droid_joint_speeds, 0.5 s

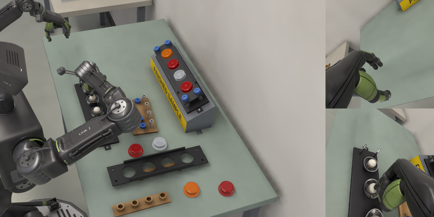R joints 114 11 -96 109 83 -58 55, 373 118 75, -1 -1 -100, 63 78 -2, 0, tips 21 44 80, 18 43 123, 6 44 74, -10 40 66, -22 39 60. L joints 120 97 -87 110 91 -85 10, 369 473 134, 1 1 -100, -100 4 -1, 62, tips 15 -8 124, 24 -85 125, 7 -85 125, -10 -40 66, -21 -39 60. Torso joints 301. Base. Camera -94 -1113 1261, 40 60 -70, 86 -51 5

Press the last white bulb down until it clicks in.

[0.01, -0.37, 0.01, -0.43, 0.08, -0.01, -0.06, 1.00, 0.000, 0.000, 0.000, 0.001, -0.009, -0.002, 0.000, 0.000, 0.000, 0.000, 0.000, 0.000, 0.000, 0.000, 0.000, 0.00, -0.01, 0.01, 0.02, 0.00, -0.01, 0.02, 0.35, 0.000, 0.000, 0.000, 0.000, 0.000, 0.000, 0.000, 0.000, 0.000, 0.000, 0.000, 0.000, 0.000, 0.000, 0.000, 0.000, 0.000, 0.000, 0.000]
